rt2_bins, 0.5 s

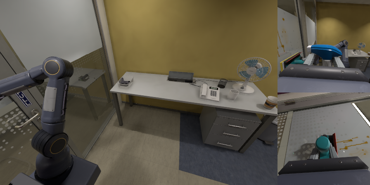R 459 -58 1367, 68 73 8, 0 -11 99, 30. L 323 83 1511, 0 -100 -1, -100 0 -6, 54. Base. Camera -454 -57 1607, 30 -76 -58, -94 -33 -6

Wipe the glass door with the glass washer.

0 152 129 128 128 127 127 255 128 128 128 128 128 128 133 128 128 128
